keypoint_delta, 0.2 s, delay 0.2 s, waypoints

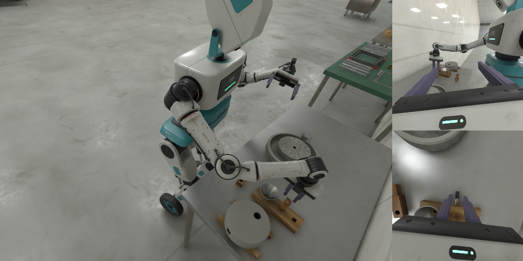R 488 787 435, 13 98 12, 69 0 -73, 34. L 490 542 898, -47 7 -88, -88 -17 45, 128. Base. Camera 1599, 6 69 72, 100 -8 0

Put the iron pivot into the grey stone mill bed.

R498534500503499502503499501 L500500500 B500500500
